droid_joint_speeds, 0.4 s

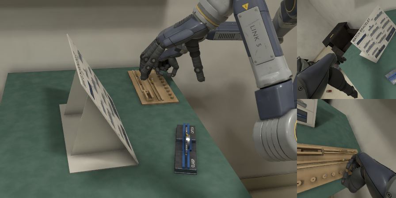R joints 72 54 -89 92 29 -64 43, 526 -361 45, -1 -3 -100, 95 -32 0, 3, tips 18 34 107, 18 60 108, 6 43 74, -10 41 65, -21 39 60. L joints 60 71 -35 111 62 -115 23, 437 320 342, 0 0 -100, -100 0 0, 96, tips 15 12 123, 21 -106 124, 4 -106 125, -13 -107 122, -28 -104 102. Torso joints 589. Base. Camera 370 1132 676, 13 -89 -44, -99 -16 3

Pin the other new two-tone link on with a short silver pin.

[-0.01, 0.00, 0.00, -0.01, 0.00, 0.00, 0.00, 0.96, 0.000, 0.000, 0.000, 0.000, 0.000, 0.000, 0.000, 0.000, 0.000, 0.000, 0.000, 0.000, 0.000, 0.000, 0.000, 0.00, 0.00, 0.00, 0.00, 0.00, 0.00, 0.00, 0.00, 0.000, 0.000, 0.000, 0.000, 0.000, 0.000, 0.000, 0.000, 0.000, 0.000, 0.000, 0.000, 0.000, 0.000, 0.000, 0.000, 0.000, 0.000, 0.000]
